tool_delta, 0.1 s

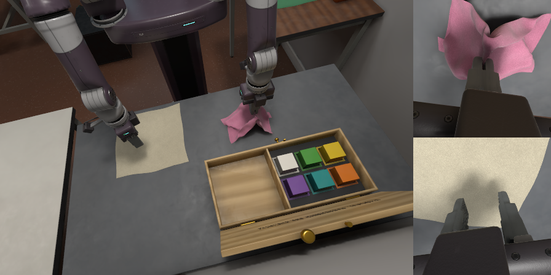R -309 603 326, 0 100 0, 50 0 -86, 42. L 102 609 421, 1 100 0, -98 1 -19, 2. Base. Camera 1475, -9 88 46, 99 10 0

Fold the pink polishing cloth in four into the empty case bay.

R500500500 L500500472500500500498 B500500500
